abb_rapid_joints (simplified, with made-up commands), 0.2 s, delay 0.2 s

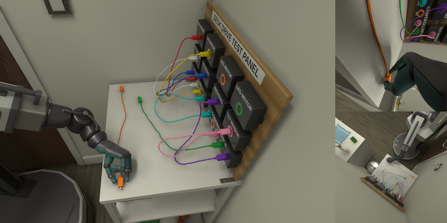R joints -26 56 43 -77 -46 45, 582 82 14, 20 -74 -64, 96 27 -2, 10, tips 15 27 122, 15 68 123, 7 36 87, -9 32 79, -18 32 70. Torso joints 710. Base. Camera 758 -191 644, -7 69 -72, 99 13 2
MoveAbsJ [-26.0,55.8,43.1,-76.8,-46.5,45.1], v10, fine, tool0;
g_MoveTo 9.6;
Set_thumb [14.9,27.3,121.6];
Set_index [15.1,67.6,122.9];
Set_middle [6.5,36.3,86.6];
Set_ring [-9.0,31.7,78.6];
Set_little [-18.4,32.1,70.1];
Set_torso [710.4];
Set_base [0.0,0.0,0.0];

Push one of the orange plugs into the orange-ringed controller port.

g_MoveTo 0.4;
Set_thumb [14.9,35.4,121.8];
Set_index [16.1,61.6,121.9];
Set_middle [5.7,36.1,87.0];
Set_ring [-9.2,31.7,77.5];
Set_little [-18.1,32.4,70.7];
Set_base [0.1,0.0,0.0];
